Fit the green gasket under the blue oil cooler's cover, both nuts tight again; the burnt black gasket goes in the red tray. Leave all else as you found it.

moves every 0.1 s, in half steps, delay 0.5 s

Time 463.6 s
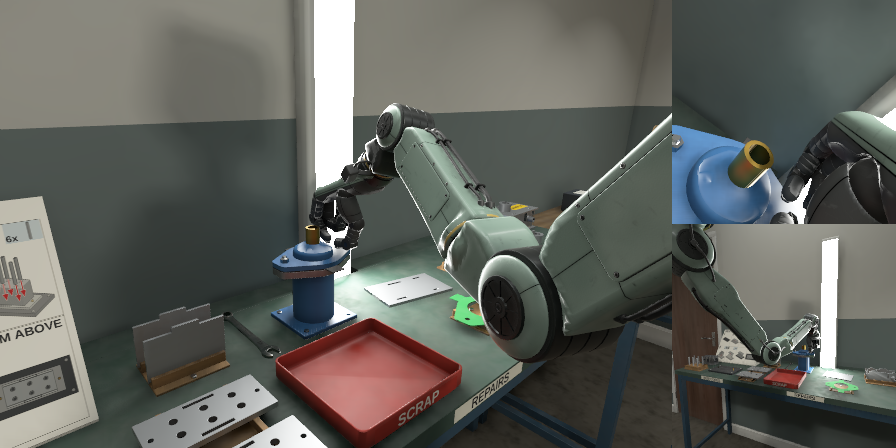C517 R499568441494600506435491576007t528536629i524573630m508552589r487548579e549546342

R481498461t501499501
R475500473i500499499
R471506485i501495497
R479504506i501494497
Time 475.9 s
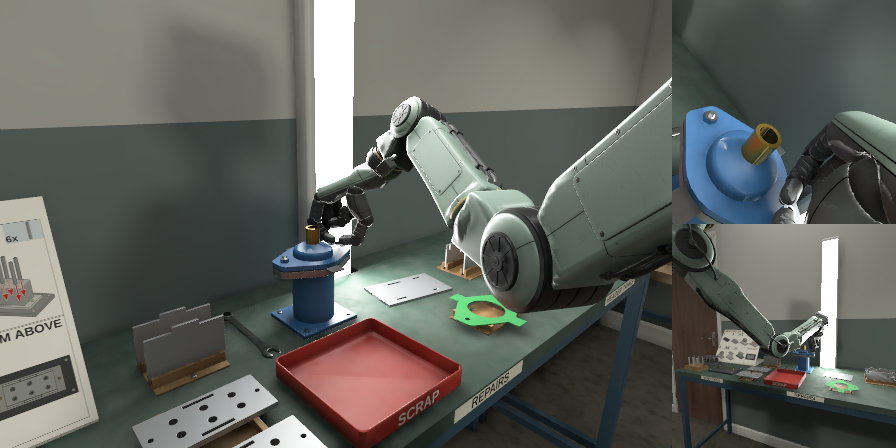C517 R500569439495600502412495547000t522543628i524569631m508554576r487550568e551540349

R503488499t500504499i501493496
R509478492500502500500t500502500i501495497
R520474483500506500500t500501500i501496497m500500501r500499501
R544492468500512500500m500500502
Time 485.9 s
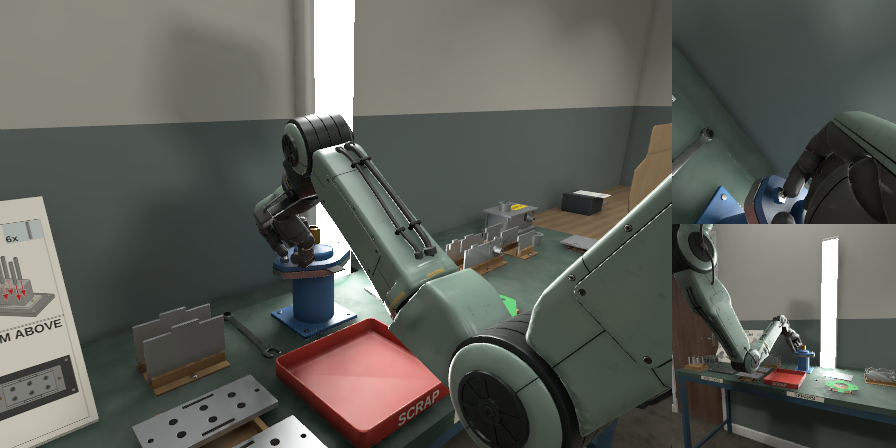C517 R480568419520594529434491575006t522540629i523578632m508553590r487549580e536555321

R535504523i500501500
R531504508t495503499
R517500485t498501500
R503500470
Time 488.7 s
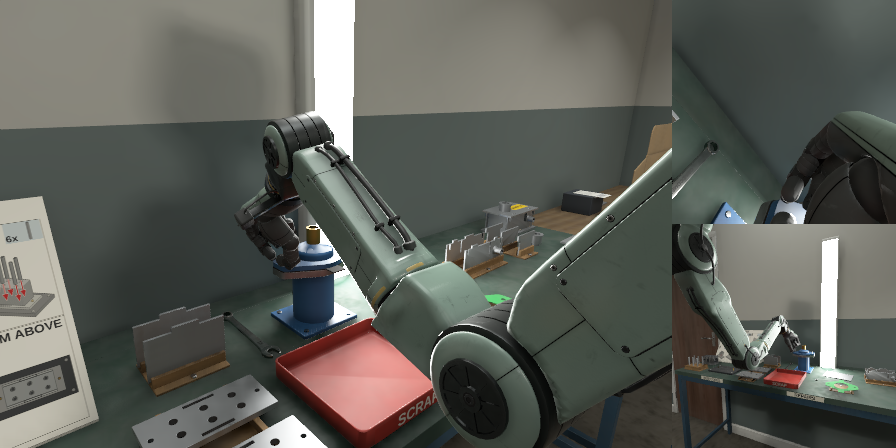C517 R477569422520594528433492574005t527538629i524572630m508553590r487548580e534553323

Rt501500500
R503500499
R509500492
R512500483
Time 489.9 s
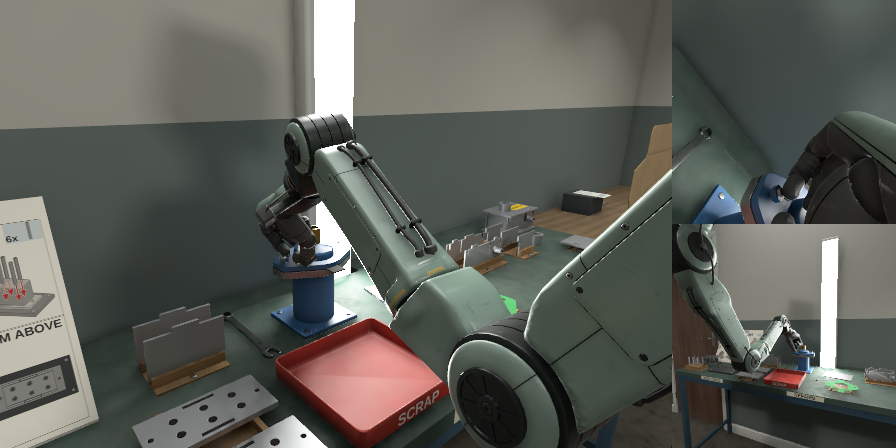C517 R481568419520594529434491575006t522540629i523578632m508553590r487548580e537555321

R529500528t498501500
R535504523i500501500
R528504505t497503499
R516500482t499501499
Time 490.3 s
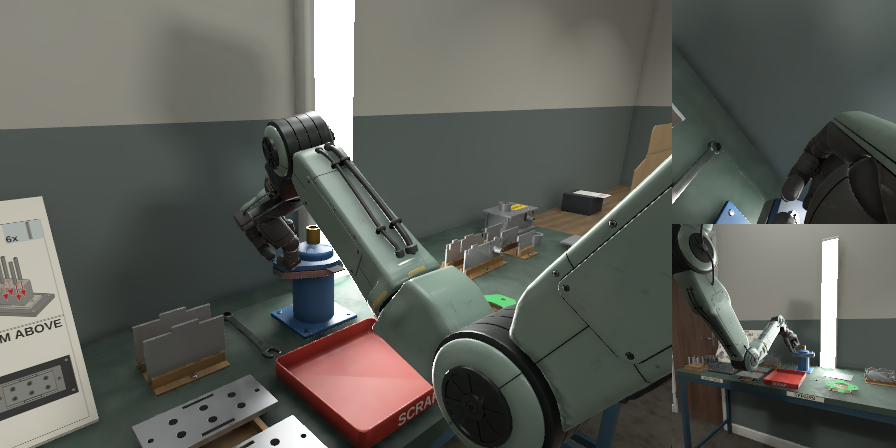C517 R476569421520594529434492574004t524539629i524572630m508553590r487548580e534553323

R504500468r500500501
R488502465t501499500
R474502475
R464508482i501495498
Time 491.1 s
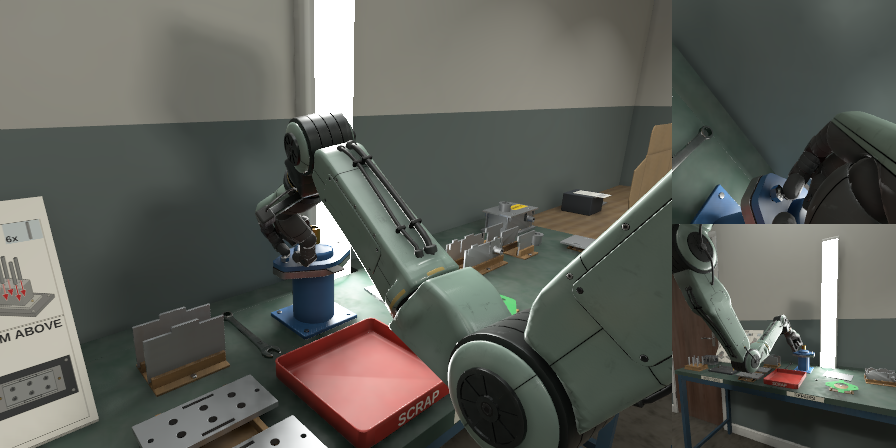C517 R482568420520593530434491575007t522540628i523579633m508553590r487548580e537555321

R527502527t498501500i500502501
R533504521t496504500
R525502501
R514498481
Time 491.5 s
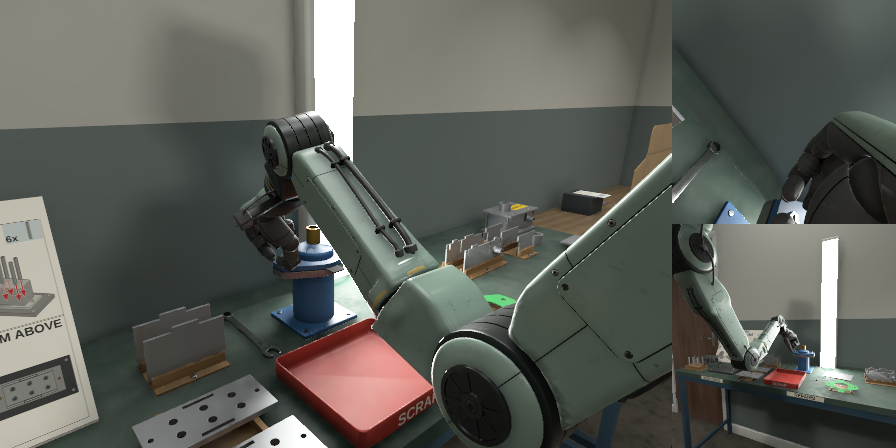C517 R476569421520594529434492574004t524538628i524571630m508553590r487548580e534553323

R503500470
R487500467t501500500
R475502473
R466508481i501495498
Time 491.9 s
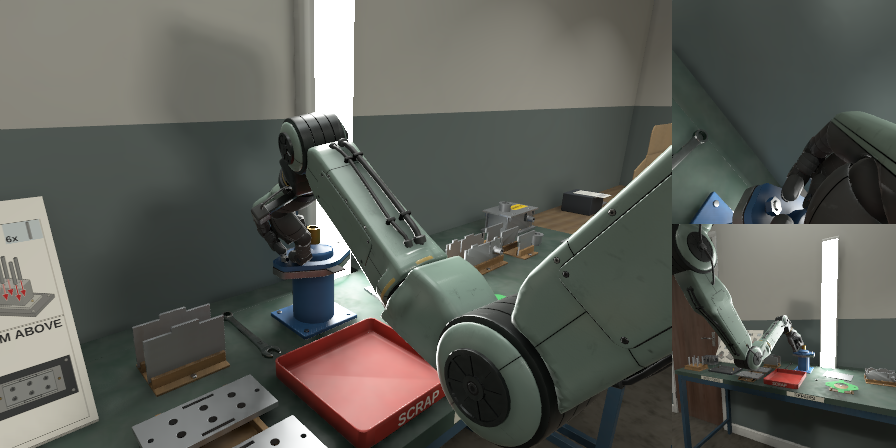C517 R481569424520594529433492574004t522540629i524573631m508553590r487548580e537554324

R470506497i501493497
R483500516i501494498
R502498528i500499500
R517500533
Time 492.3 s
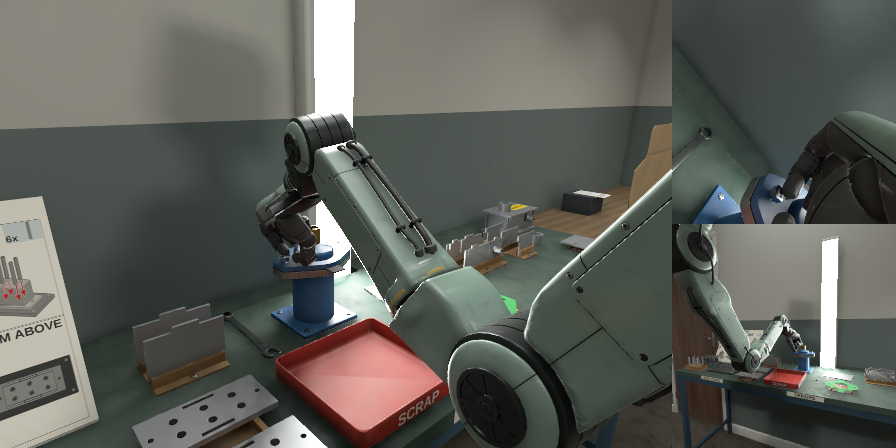C517 R480568419520594529434491575006t522540629i523578633m508553590r487548580e537555321

R527500527i500501500
R535504523i500501500
R530504505t497503499
R516500482
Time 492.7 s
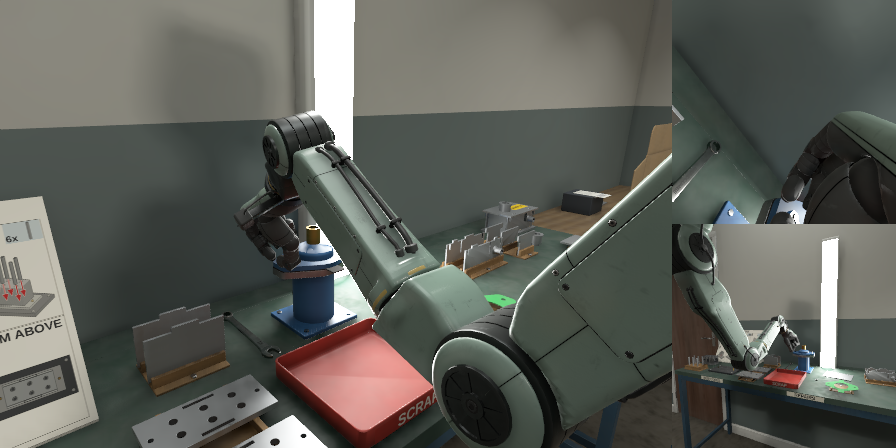C517 R476568420520594529434492574003t523540629i524572630m508553590r487548580e534553323

R503500470
R487502467t501500500
R475502473
R464506480
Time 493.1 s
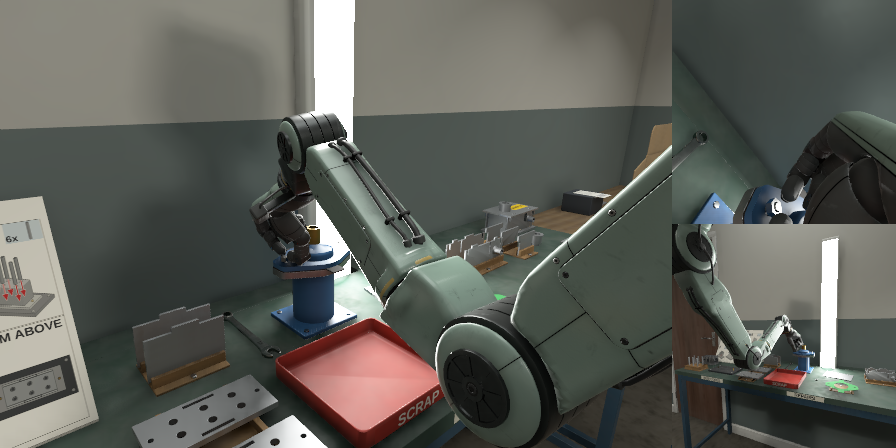C517 R482568424520594529433491574004t522540629i524573630m508553590r487548580e537554324

R468506494i501493498
R481502513i501494498
R503498530i500499499
R518498535i500501500
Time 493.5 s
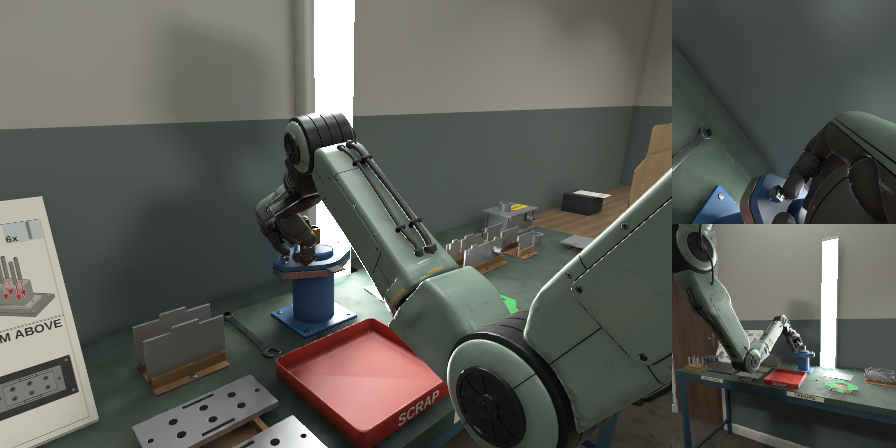C517 R481568419520594529434491575006t522540629i523578632m508553590r487548580e537555321

R529500528
R535504522t495502500
R530504505t495503499
R517500485t498501499
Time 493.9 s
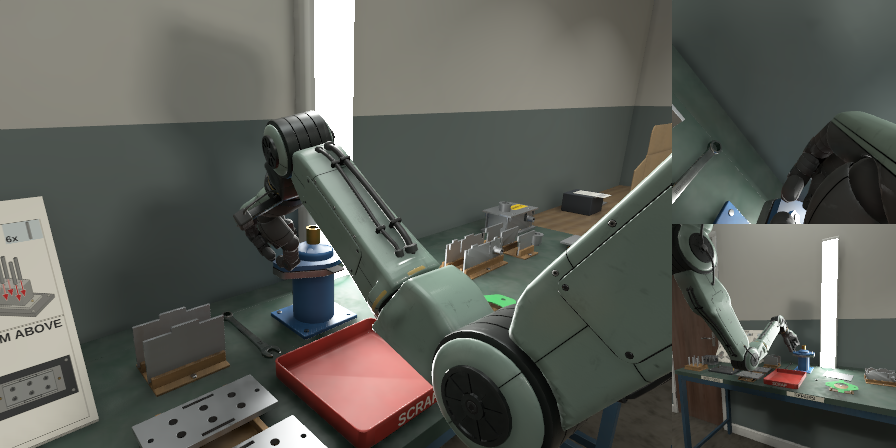C517 R476568421520594529434492574004t525539629i524571630m508553590r487548580e534553323

R501500469
R486502464t501500500
R475502473
R466508481i501495498
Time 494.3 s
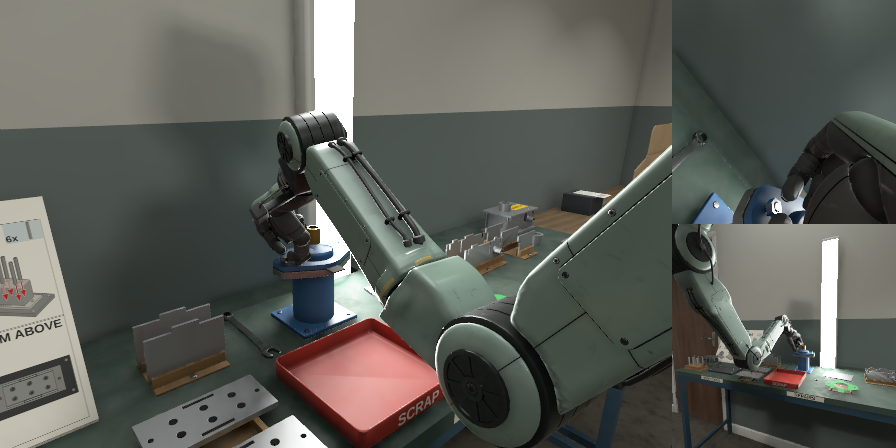C517 R481569424520594529434492574004t523539629i524573630m508553590r487548580e537554324

R470506497i501493497
R481500513i501494498
R502498528i500499499
R519500533i500501500
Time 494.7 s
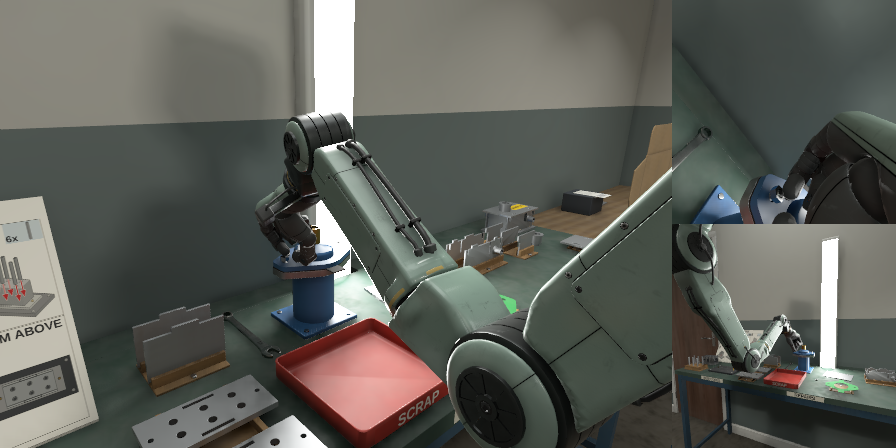C517 R480568419520594529434491575006t522540628i523578632m508553590r487548580e537555321

R529500528
R535504523i500501501
R530504505t497503500
R516500482t499501500
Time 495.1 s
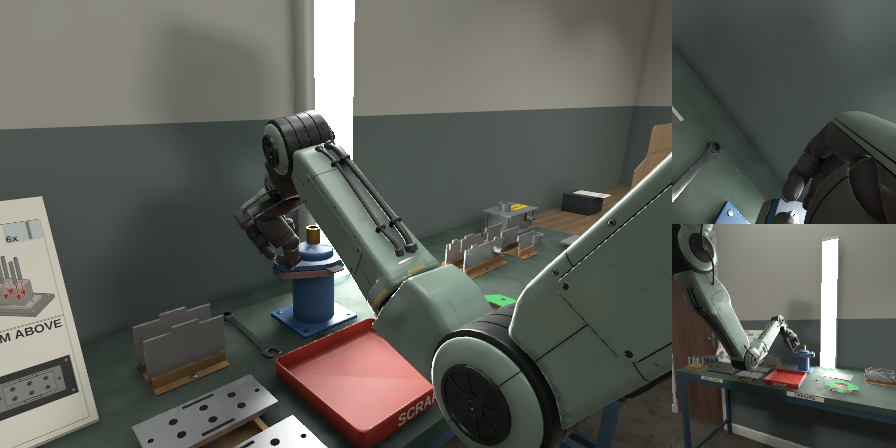C517 R476568420520594529434492574003t522540628i524572630m508553590r487548580e534553323

R502500467
R486502464t501500500
R474502475
R466508483i501495498
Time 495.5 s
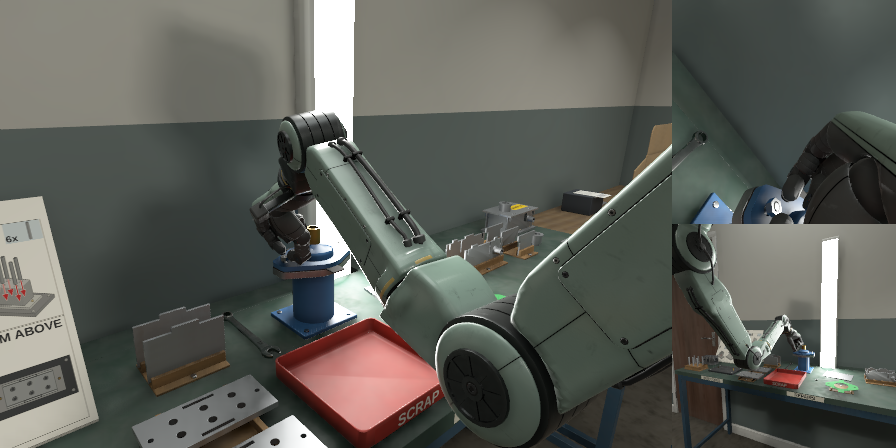C517 R481568425520594529434492574004t522539629i524573630m508553590r487548580e537554324

R470506497i501493497
R481500513i501494497
R502496528i500499499
R519500533i500501501
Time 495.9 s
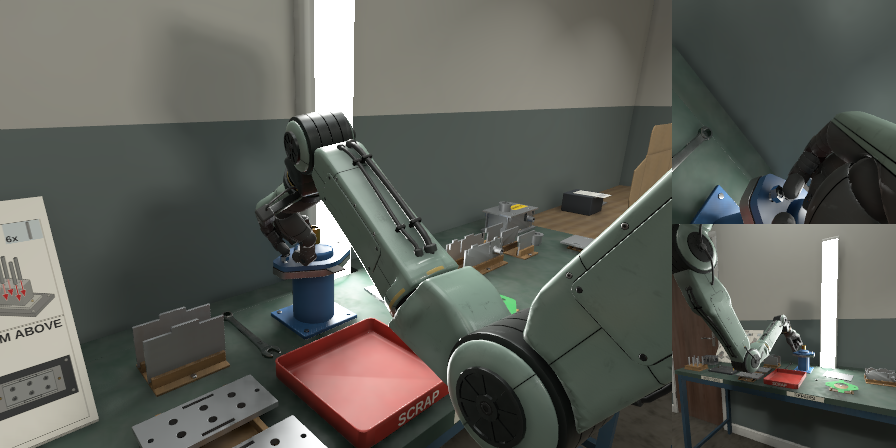C517 R481567420520593529434491575006t522540629i523579633m508553590r487548580e537555321

R528500525
R531504520
R524506516t495503499
hold
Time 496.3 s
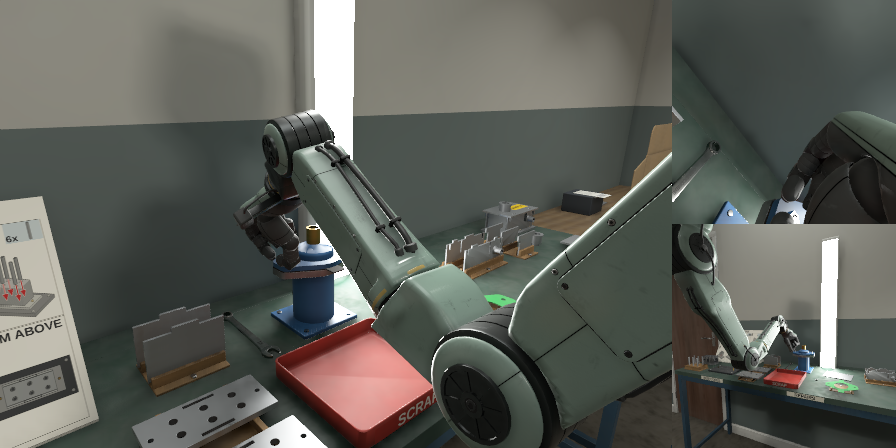C517 R476568421520594529434492574004t524539629i524571629m508553590r487548580e534553323

R499498496
Rt501499500
hold
hold
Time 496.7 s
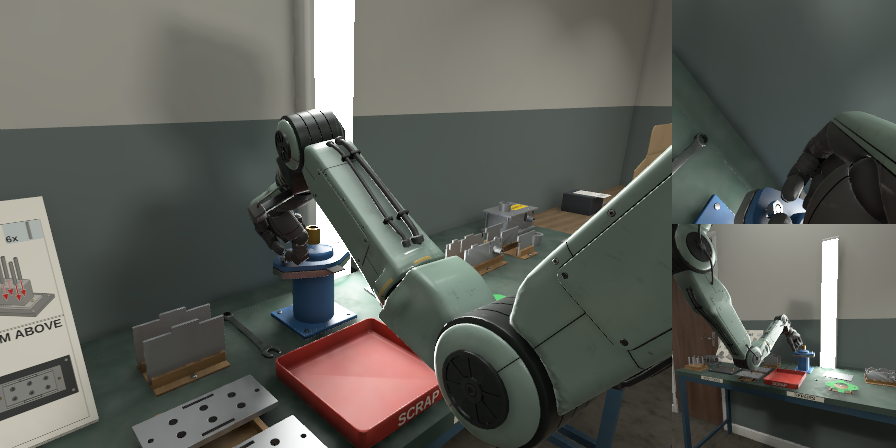C517 R481569425520594529434492574004t522540629i524573631m508553590r487548580e536553324

R509500492
R512498483
R502500473
R486500471
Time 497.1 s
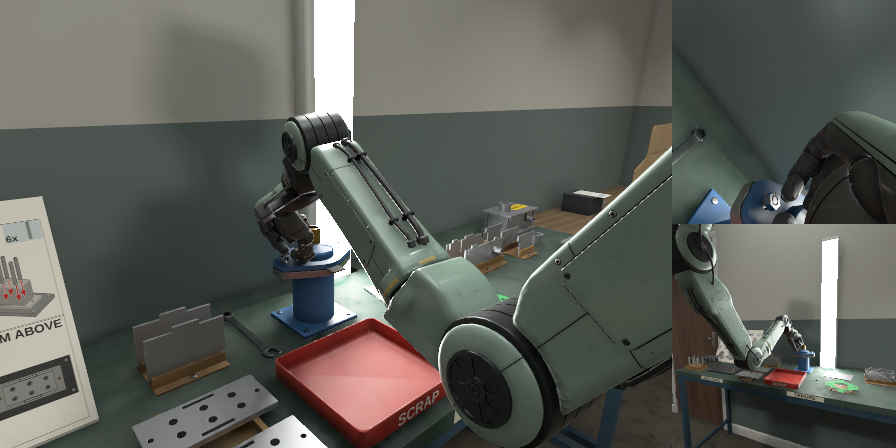C517 R481568424520594529434492574004t522540628i524573631m508553590r487548580e536554324

R472502475
R464506480i501496498
R472506495i501494497
R483502516i501494497
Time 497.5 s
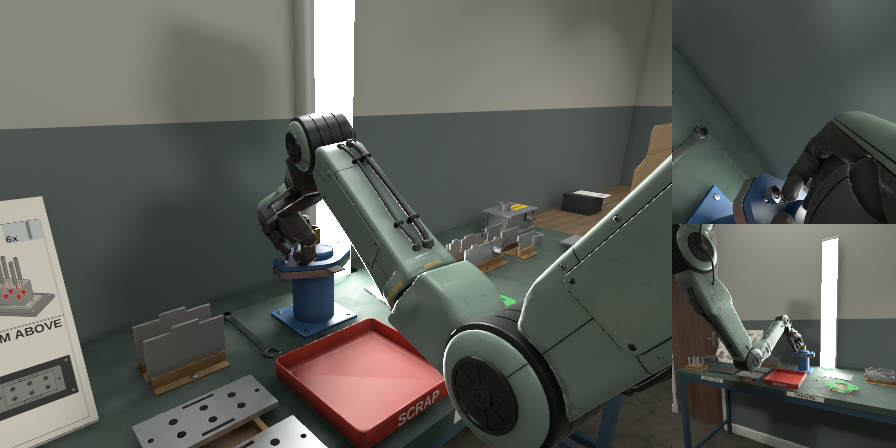C517 R483568422520594529434491574004t522539628i524573631m508553590r487548580e537555322

R501498530i500499499
R517498533i500501500
R527500527i500501501
R533504521t496504500i500501501
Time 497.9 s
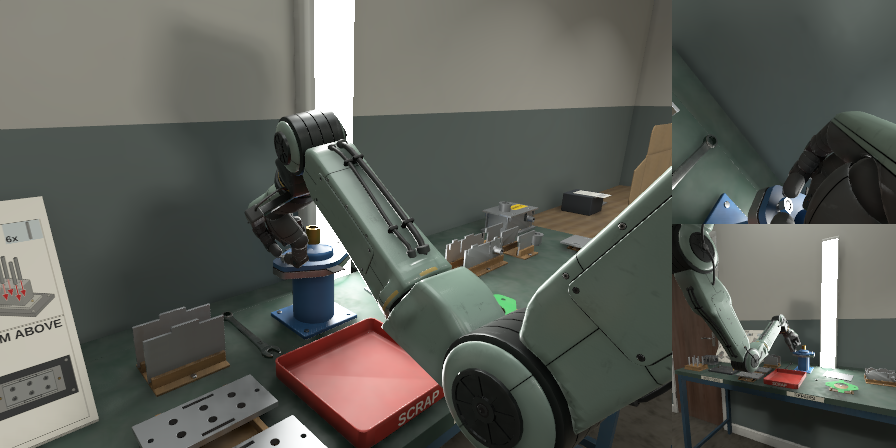C517 R477568418520594529434492574005t523539628i524575631m508553590r487548580e535555321

R529504503t498504500
R516500482t499502500
R501500469t499500500
R485500466t500499500
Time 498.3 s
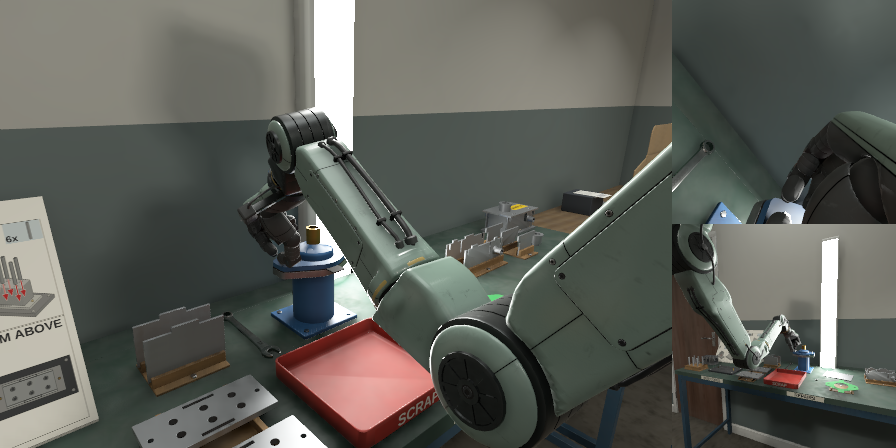C517 R478568422520594529433492574007t525536629i524573630m508553590r487548580e535553324

R472502475
R466508481i501495498
R471506497i501493497
R483500516i501494498
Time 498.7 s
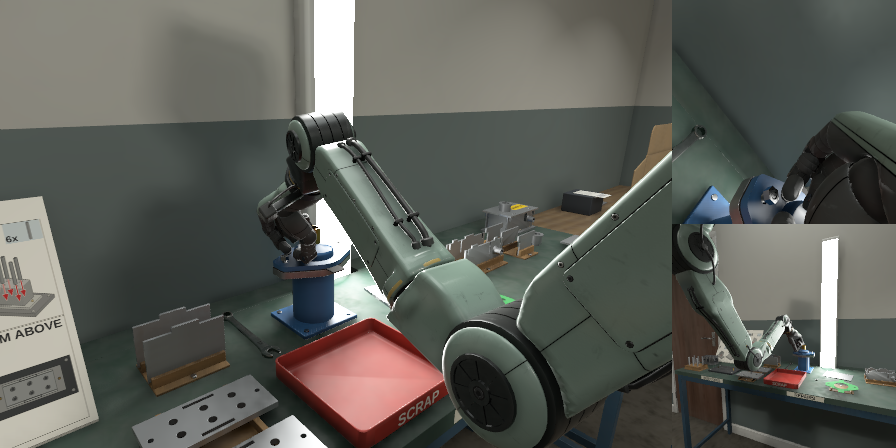C517 R483568422520594529434492574003t522541629i524573631m508553590r487548580e537555322

R502496528i500499500
R517500533
R529500528
R533504521i500501500
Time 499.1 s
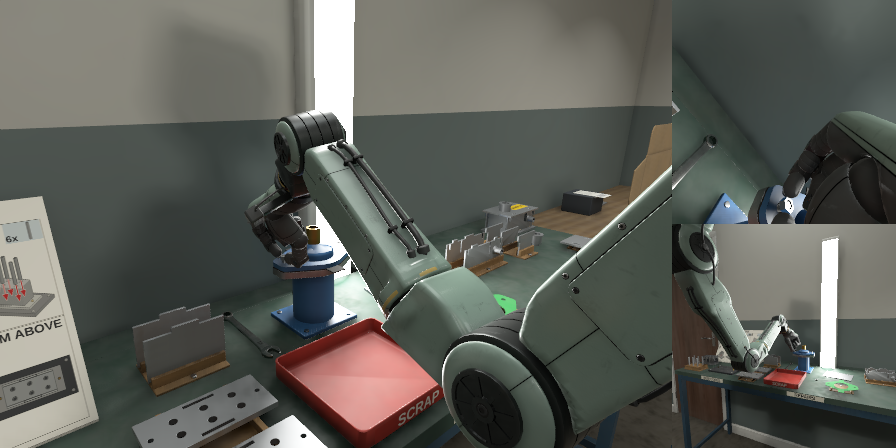C517 R477568418520594529434492574005t522540629i524575631m508553590r487548580e535555321

R525504501t499503499
R514500481t500501500
R501498469
R487500467
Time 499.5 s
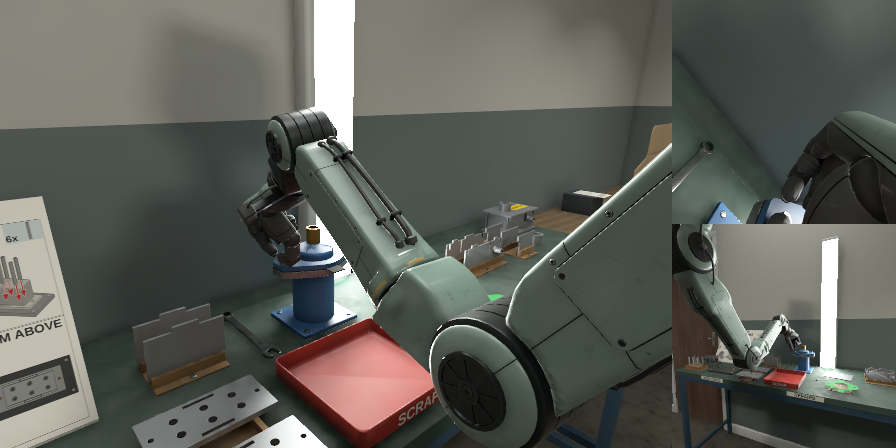C517 R479568423520594529434492574006t523537629i524572630m508553590r487548580e535553324

R475502473
R464506480i501495498
R470506497i501493498
R483500516i501494498
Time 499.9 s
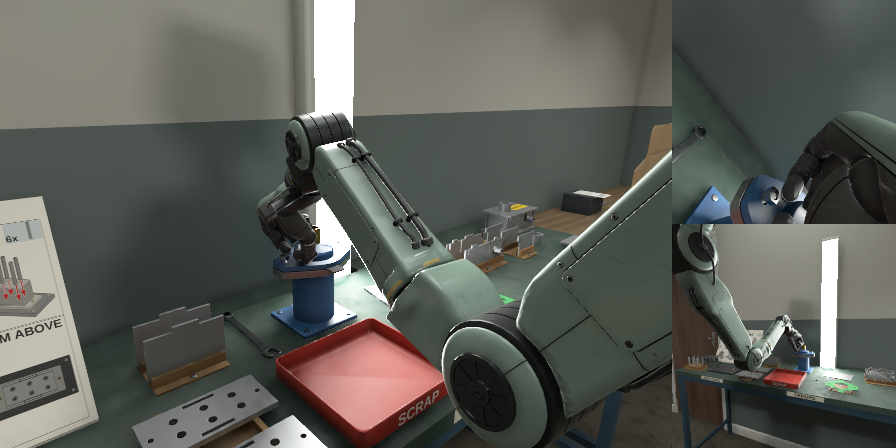C517 R482568421520593529434491574005t522540629i524575631m508553590r487548580e537555322

R502498528i500499500
R517500533i500501500
R529500528
R535504523
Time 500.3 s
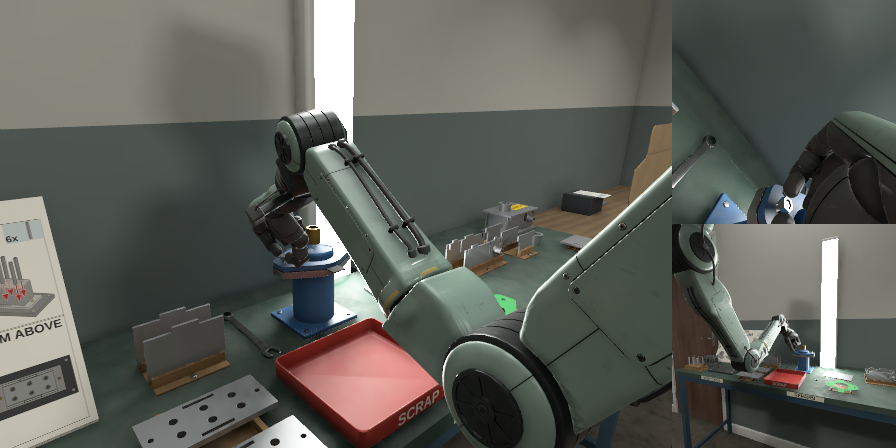C517 R477568418520594529434492574004t522540629i524573631m508553590r487548580e535555321

R527504502t498503499
R514500481t500501499
R501500469
R485500466t501500500
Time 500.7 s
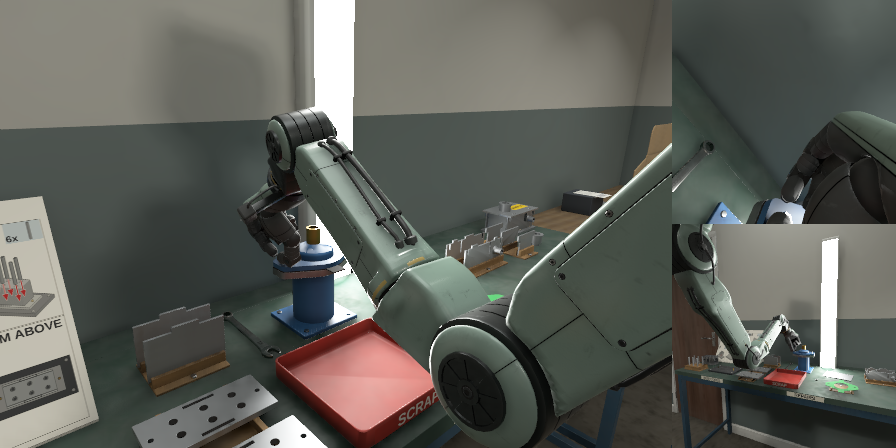C517 R478567422520594529433492574007t525537630i524573630m508553590r487548580e535553324

R472500475
R464506480i501495498
R471506497i501493497
R483500514i501494498
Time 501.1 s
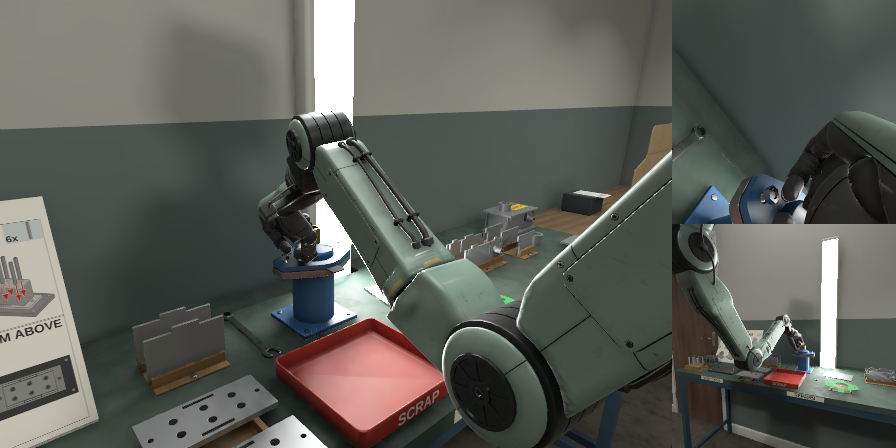C517 R483568422520594529434492574004t522540628i524573631m508553590r487548580e537555322

R502498528i500499500
R517500533
R526500525
R531502520t495502500i500501500
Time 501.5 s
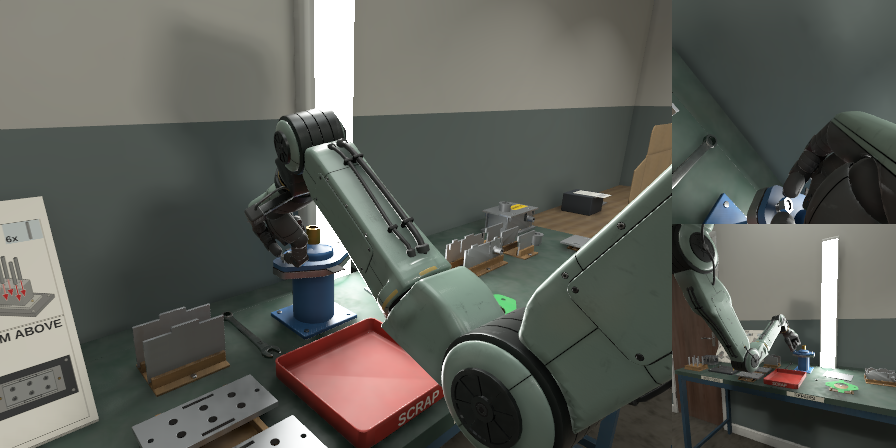C517 R477568418520594529434492574004t523540628i524573630m508553590r487548580e535555321

R522504511t497502500
R506500502t499501500
hold
Rt501500500
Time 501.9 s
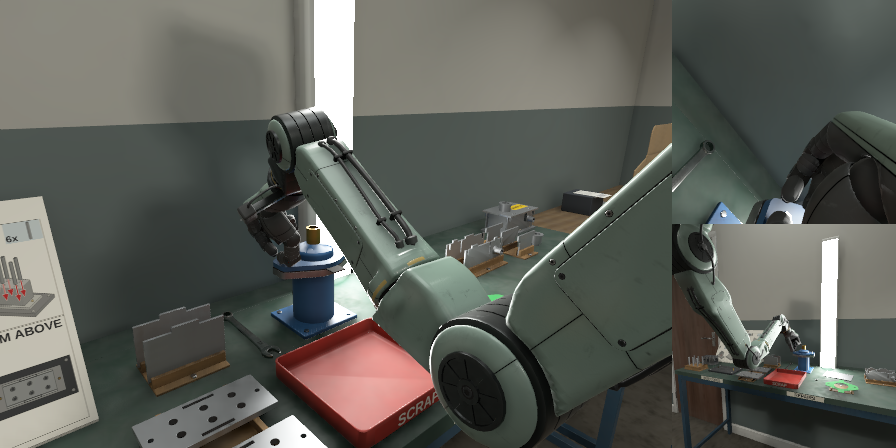C517 R478567422520594529433492574006t526537629i524572630m508553590r487548580e535553324

hold
R499502497497494501500
R494500492494490505500
R491498489491484508500
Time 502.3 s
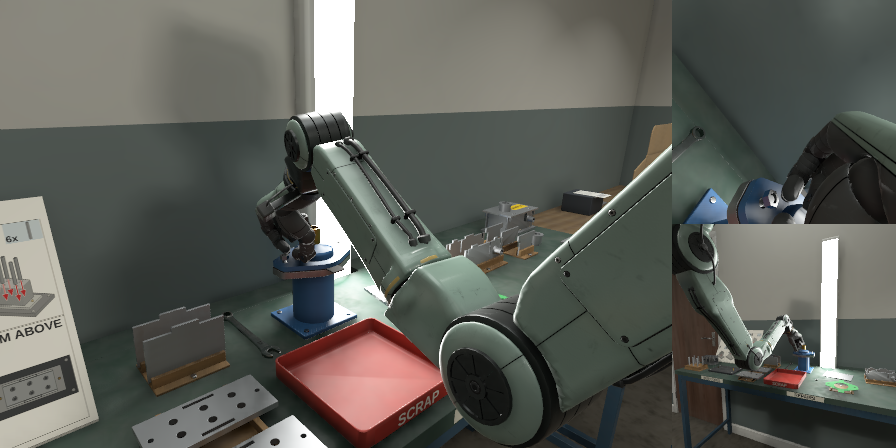C517 R481568425520594529434492574004t521540629i524573630m508553590r487548580e536553324

R489500488488478511500
R490502493486476510500
R495502496487478508500
R498500499485478508500
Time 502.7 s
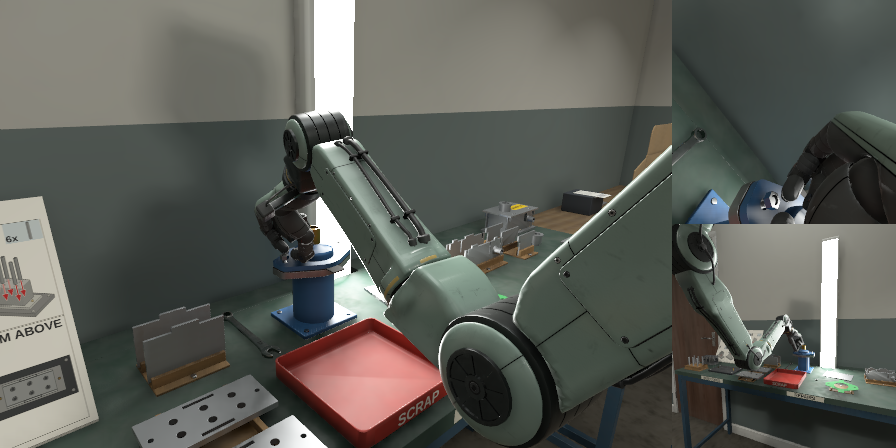C517 R481568424519594528431492572004t522540629i524573630m508553590r487548580e537553325

R500502500485478508500
R500502500485478508500
R500502500484478505500
R502500501486478506500
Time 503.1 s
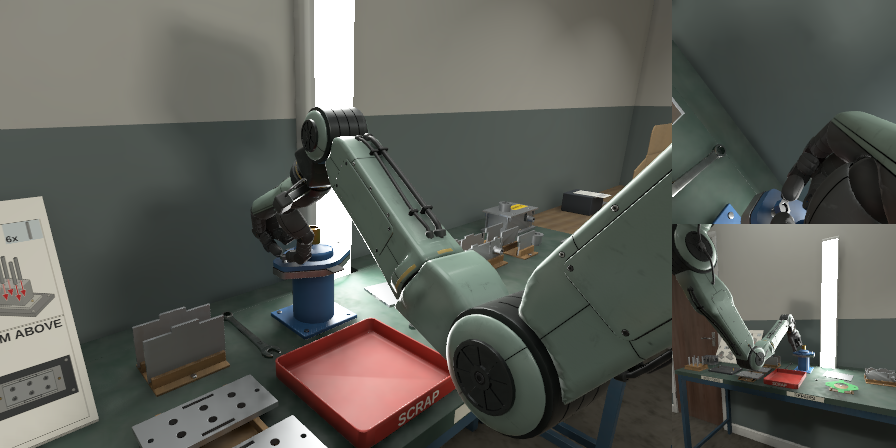C517 R478568421507598521420493560004t522540629i524573630m508553590r487548580e539552328

R500500500487482507500
R500502500491488503500
R500500500493492502500
R500500500497496501500
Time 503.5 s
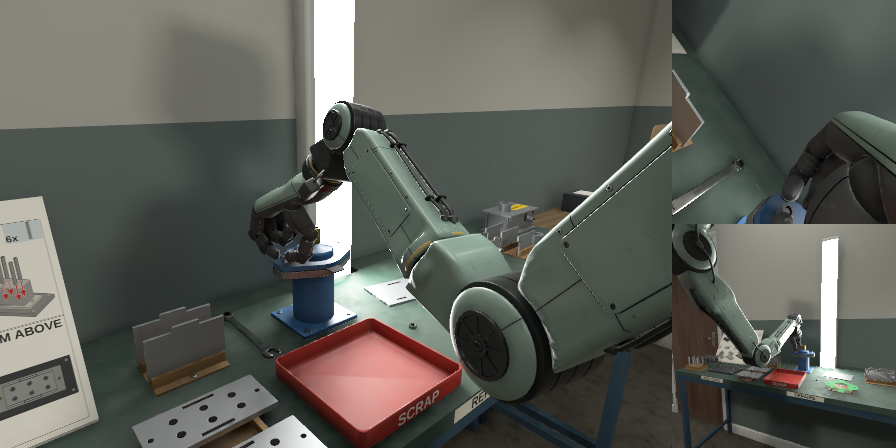C517 R478569421500600510411495546004t522540629i524573630m508553590r487548580e540548335

R500500500499498502500
hold
hold
hold
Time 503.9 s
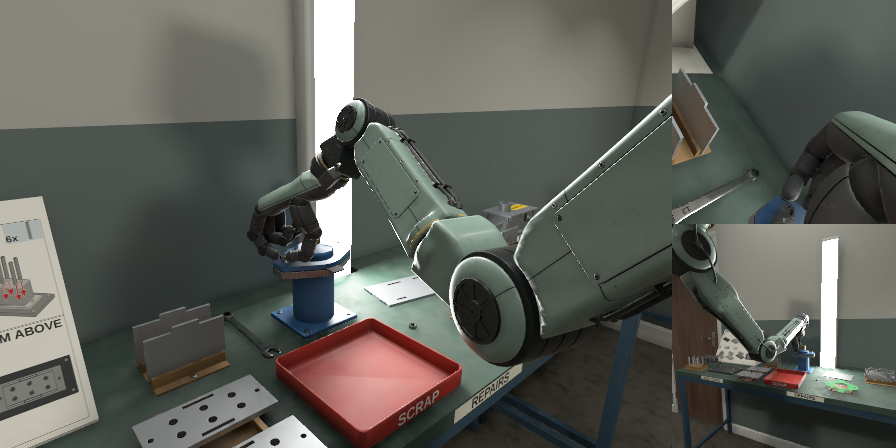C517 R477569420496600502407495536004t522540629i524573630m508553590r487548580e541545339

Rt500501500i500499500
Rt500505500i500495500
hold
Rt500499500i501495500
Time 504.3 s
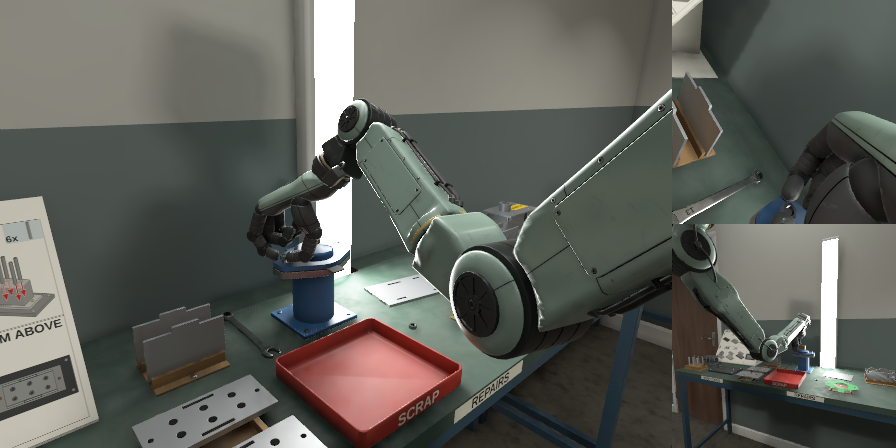C517 R477569420495600502407494535004t522540629i524573630m508553590r487548580e541545340

Rt500501499i500499499m500500499r500500499
Rt501504497i501497497m500500497r500500497
Rt501507496i501496497m500499496r500500496
Rt500505498i500497499m500500496r500500496
